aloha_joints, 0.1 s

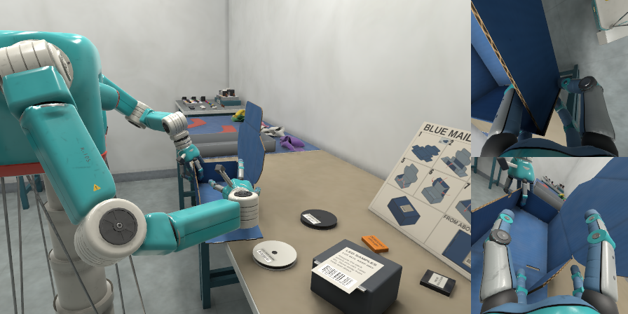R joints 15 35 -25 86 121 -51 12, 458 -155 884, 28 95 -15, 93 -31 -19, 125, tips 0 -73 123, 73 0 123, 0 65 126, -75 0 123. L joints 42 33 -63 111 34 -85 94, 410 111 825, 32 -9 -94, -90 -33 -28, 22, tips 0 24 121, 15 0 120, 0 -11 118, -6 0 116. Torso joints 493. Base. Camera 155 -936 1229, 34 89 -29, 93 -36 0
[0.726, 0.576, -1.094, 1.930, 0.600, -1.481, 1.638, 0.17, 0.000, 0.024, 0.121, 0.015, 0.000, 0.120, 0.000, -0.011, 0.118, -0.006, 0.000, 0.116, 0.256, 0.610, -0.430, 1.498, 2.104, -0.895, 0.201, 0.99, 0.000, -0.073, 0.123, 0.073, 0.000, 0.123, 0.000, 0.065, 0.126, -0.075, 0.000, 0.123, 0.493, 0.000, 0.000, 0.000]

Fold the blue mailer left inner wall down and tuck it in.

[0.725, 0.576, -1.096, 1.927, 0.594, -1.478, 1.638, 0.06, 0.000, 0.017, 0.119, 0.004, 0.000, 0.114, 0.000, -0.006, 0.115, -0.004, 0.000, 0.114, 0.241, 0.753, -0.435, 1.535, 2.100, -0.913, 0.247, 1.00, 0.000, -0.071, 0.123, 0.071, 0.000, 0.123, 0.000, 0.069, 0.124, -0.089, 0.000, 0.111, 0.493, 0.000, 0.000, 0.000]
